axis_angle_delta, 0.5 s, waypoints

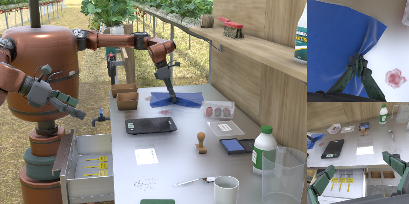R 793 -397 1101, 44 72 -54, 85 -53 -1, 138. L 664 353 932, 29 16 -94, 50 -87 0, 2. Camera 1706 -1161 1484, -59 75 -30, 79 61 -2

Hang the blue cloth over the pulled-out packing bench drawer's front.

right position: 0.0 0.0 0.0
left position: -0.7 0.7 20.2; rotation: 0.03 -0.14 -0.99 10.5; gripper: 0.5
